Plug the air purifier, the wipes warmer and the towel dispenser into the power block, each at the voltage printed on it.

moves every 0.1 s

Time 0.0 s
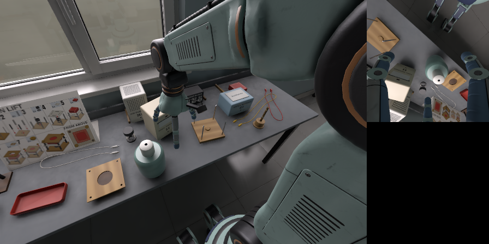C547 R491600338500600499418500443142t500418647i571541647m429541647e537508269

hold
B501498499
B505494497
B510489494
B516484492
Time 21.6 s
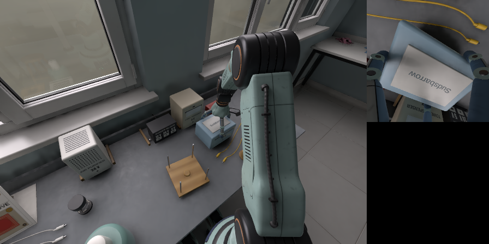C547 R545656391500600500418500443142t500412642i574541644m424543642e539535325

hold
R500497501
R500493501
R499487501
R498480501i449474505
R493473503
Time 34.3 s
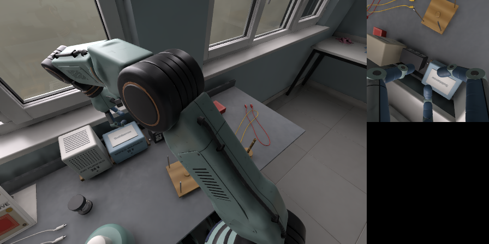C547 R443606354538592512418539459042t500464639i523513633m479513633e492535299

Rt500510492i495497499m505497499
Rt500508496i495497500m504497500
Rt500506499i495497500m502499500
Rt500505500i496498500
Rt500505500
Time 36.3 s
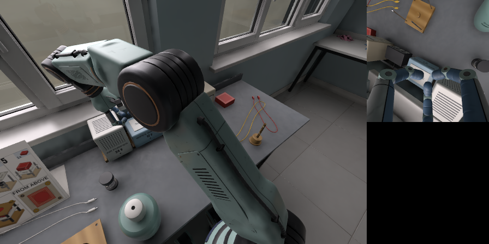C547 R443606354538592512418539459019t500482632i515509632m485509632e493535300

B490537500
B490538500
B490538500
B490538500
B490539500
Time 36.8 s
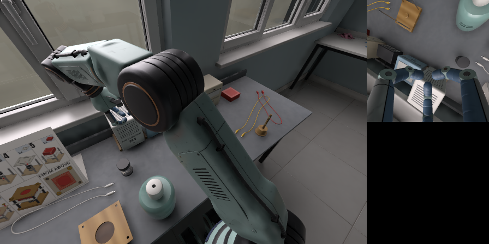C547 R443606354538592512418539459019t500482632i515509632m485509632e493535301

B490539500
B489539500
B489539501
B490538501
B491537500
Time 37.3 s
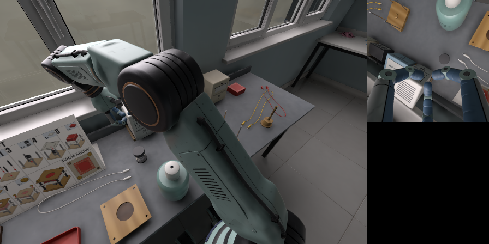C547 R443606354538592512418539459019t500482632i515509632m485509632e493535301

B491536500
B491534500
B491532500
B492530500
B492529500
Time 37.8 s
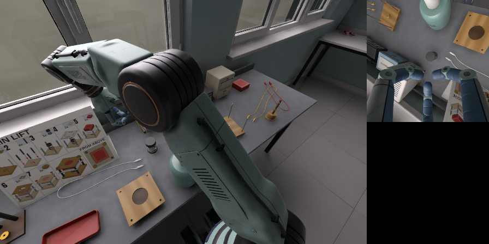C547 R443606354538592512418539459019t500482632i515509632m485509632e493535300

B493527500
B493525500
B494522500
B495519500
B496517500
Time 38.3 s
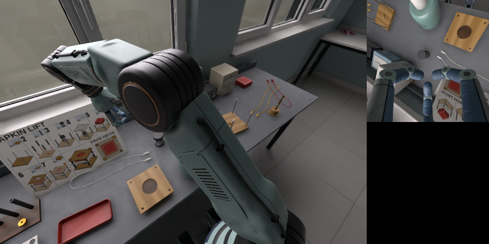C547 R443606354538592512418539459019t500482632i515509632m485509632e492535300

B496514500
B497511500
B498508500
B499505500
hold
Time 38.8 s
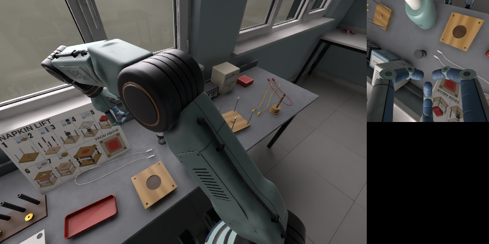C547 R443606354538592512418539459019t500482632i515509632m485509632e492535299

hold
hold
R501508499500500499500
R502518498501500498500
R503526498501501497500
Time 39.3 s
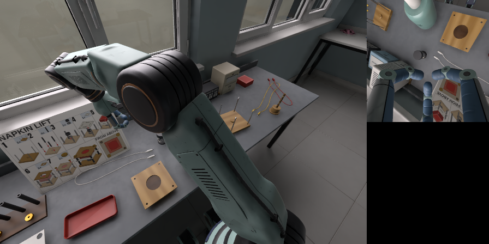C547 R444611353540591513418542460019t500482632i515509632m485509632e491535299

R504532498501501497500
R505540497502501497500
R506546496502501497500
R506547496502500497500
R507548495503500497500
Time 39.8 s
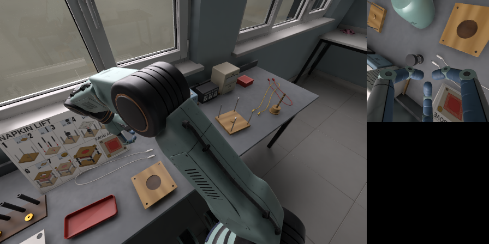C547 R446632352545588515420547462019t500482632i515509632m485509632e486541301

R507548495503500497500
R508548495503500498500
R508547495503500499500
R507545496503499500500
R505540497502499500500
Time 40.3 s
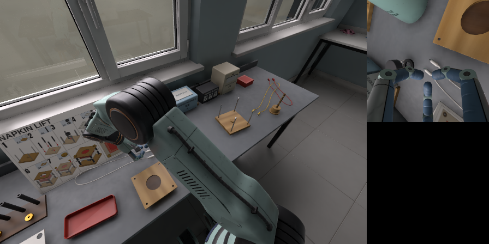C547 R451660350548585521423553465019t500482632i515509632m485509632e480550304

R503535497
R502528498
R501521500
R500511501
hold
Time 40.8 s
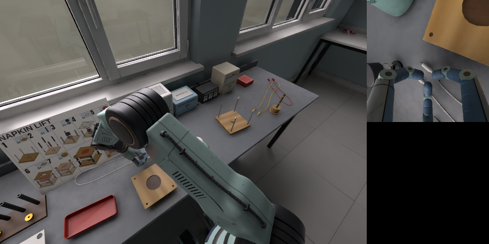C547 R452672349548585521423553465019t500482632i515509632m485509632e476557306

R500500500
hold
hold
R508505500
R514510501
R510512501
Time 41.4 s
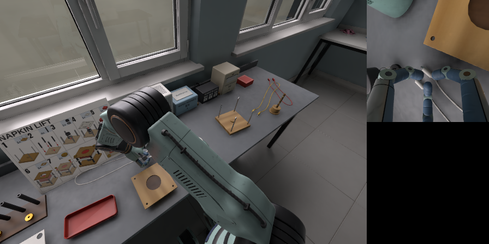C547 R455675350548585521422553465019t500482632i515509632m485509632e477557307

R503510500
R500508500
R500505500
R500503500
hold
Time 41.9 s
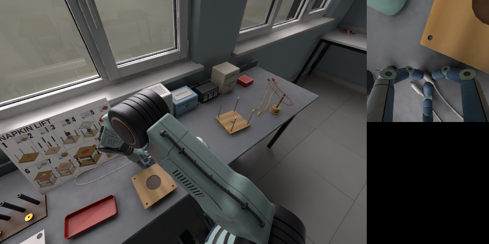C547 R455678350548585521423553465019t500482632i515509632m485509632e476559308

hold
Rt500505500i496498500m504498500
hold
Rt500505500i496498500m504498500
Rt500504500i496497500m504498500
Rt500504500i496498500m504498500
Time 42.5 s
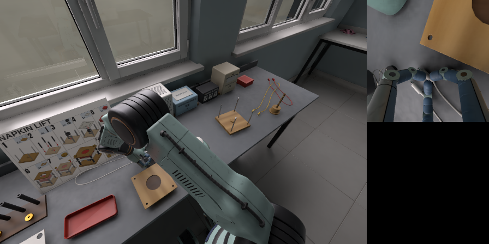C547 R455678350548585521423553465009t500488632i511506633m489507633e476559308

Rt500499500i499500500m500499500
Rt500500499i497499497m503498497
Rt500501499i496498496m504498496
Rt500501499i498499498m502499498
Rt500501500m503499499
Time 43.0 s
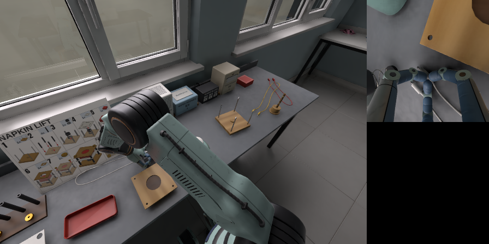C547 R455678350548585521423553465006t500489631i510505632m490505632e476559308

Ri497499498
Rm503499498
hold
Rt500501500i496498498m504499497
R500498500t500502500i495498497m505498497
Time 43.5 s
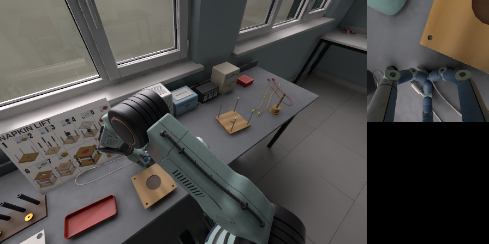C547 R455678350548585521423553465006t500490631i510505632m490505632e476559308

R500495500
R500493500i495498497
R500492500m506499497
R500491500t500502499i494497497m505498497
R500489500
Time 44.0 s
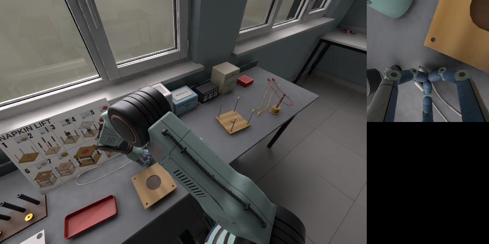C547 R455674349548585521423553465004t500491631i510505632m490505632e477557307

R500488500m506497497
R500487500t500502499
R500487500
R500488500
R500493500t500501500
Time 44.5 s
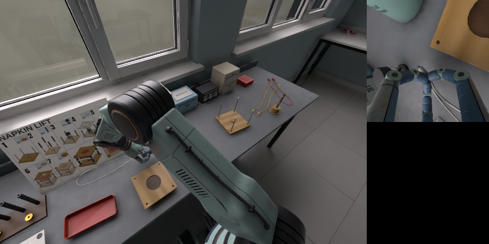C547 R455667350548585521422553465002t500493630i509504633m491504633e480552306

hold
Ri494498496
R500500500t500501500
hold
hold
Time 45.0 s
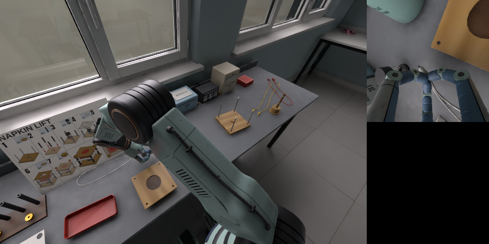C547 R455667350548585521423553465002t500493630i509504633m491504633e480552305

R500491500m506498496
R501480500
R504472501499498501500
R508469503499496501500
R518473507498491503500
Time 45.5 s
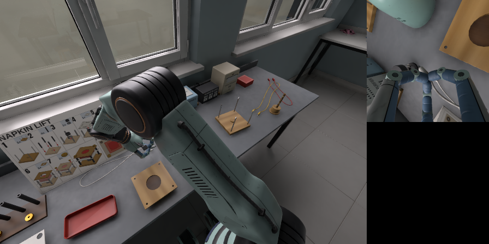C547 R458654351546586523423551461002t500493630i509504633m491504633e485544303

R527480510496486505500
R532485512496483506500
R531488512497483506500
R530490513498483505500
R529491514499483505500
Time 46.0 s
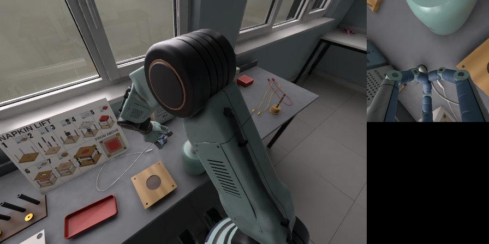C547 R474647358528592529435540435002t500493630i509504633m491504633e502528300

R526492517500483505500
R523493519501483505500
R519494521503483505500
R516495522504483504500
R514498523505483504500
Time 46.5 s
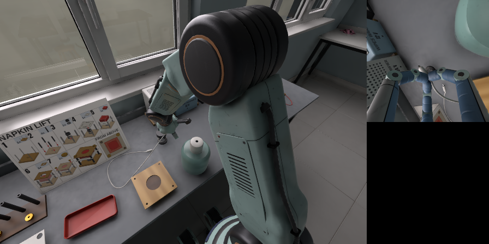C547 R485644370508592539456538419002t500493630i509504633m491504633e514521299

R513501523506483504500
R513504522506483504500
R514507520505483504500t500502499i493497495m507498495
R513511518504483505500t500501500i494498496m506498496
R511513518503483505500i493498496
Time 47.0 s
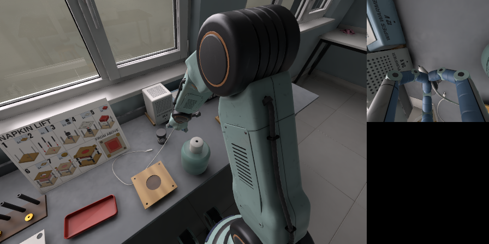C547 R491648382486588546481543412002t500493630i509504633m491504633e520522304

R507513519502483505500
R503513519501483506500
R498513519501483507500
R494513520502483507500t500502499i492497495m507498495
R490514521503483507500i493498496m507498496
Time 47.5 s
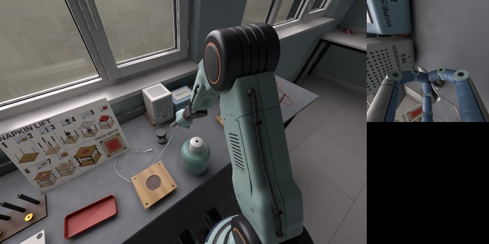C547 R491655391464584541503545411002t500493631i509504633m491504633e523530317

R487515520504484507500i492497495
R484516519506485508500t500503499m508497495
R483517518507486509500i491497494m509497494
R482519515506488507500
R482521512505491505500i491496494
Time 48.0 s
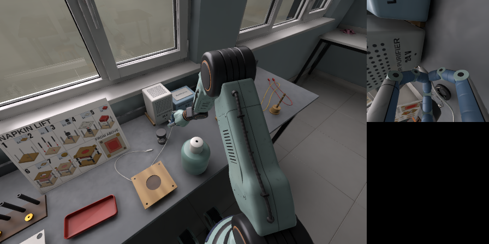C547 R480666401442574535521555419001t500494631i509504633m491504633e524545331

R486520510504495504500
R491517508
R496510505
hold
hold
hold
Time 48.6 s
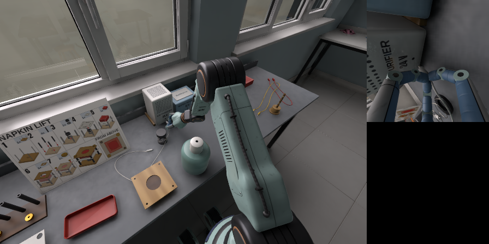C547 R477672404439571535522558421001t500494631i509504633m491504633e523553336

hold
R500500504500502501500
R501499507501505503500
R501498508501506504500
R501498508501505504500
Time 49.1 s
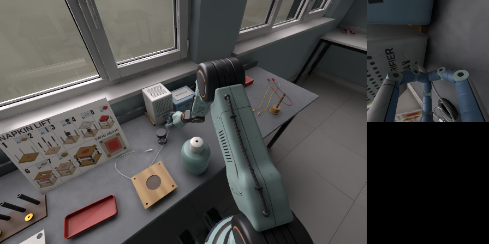C547 R477671407438568540514559421001t500494631i509504633m491504633e523554336

R499500507
R497501504
R496501502
R496501501
R497502501
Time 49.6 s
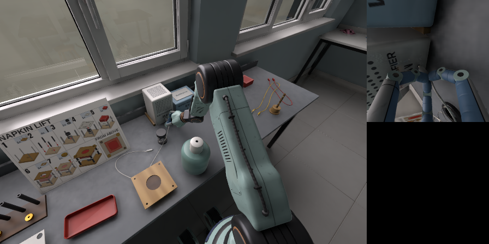C547 R476671409438567541513560421001t500494631i509504633m491504633e522555337

R498502500
R498501501
hold
R499500502t500501500i493497496m507498496
R499500503
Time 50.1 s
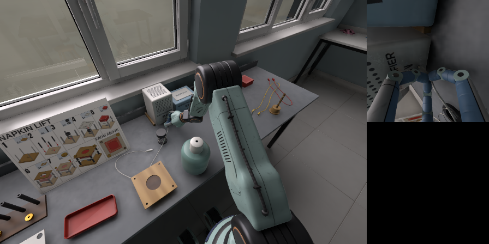C547 R475672409438567541513560421001t500494631i509504633m491504633e522556337

R498500503i493497495m507497495
R497500504t500502499i492496494m508496495
Ri491496494m509496494
Rt500503499
hold
Ri491495493m509495494
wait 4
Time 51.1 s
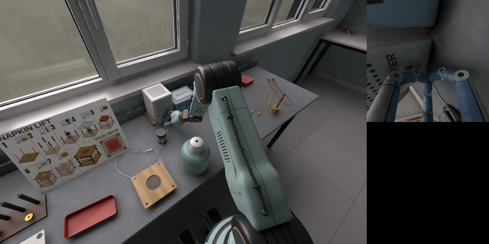C547 R474672410438567541512560421001t500495630i509505634m491505633e521556338

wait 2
R498500504t500505497i487493490m512493491
R497500505t500506496i486492488m514492489
R496500506i485492488
R495500507
R495500508
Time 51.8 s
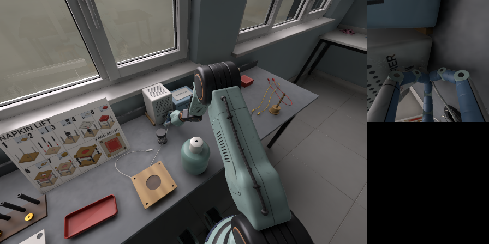C547 R474672411438567541513560421001t500496630i509505634m491506633e521557338

R494500509
R493500510
R493500510
hold
hold
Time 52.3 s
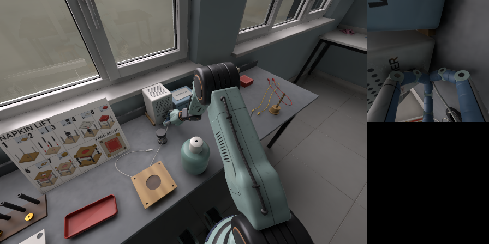C547 R473672412438567541513560421001t500497630i509506633m491506632e521557339

hold
R496501505
R497501503
R499501501
R500500500
R500500500
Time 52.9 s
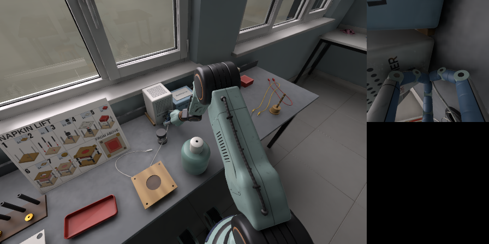C547 R474672411438567541513560421001t500496630i509505634m491505633e521557338

hold
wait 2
Rt500501498i490495491m509495492
Rt500493501i499500496m501500497
Rt500487503i506504499m494504500
Rt500488503i507505499m493505500
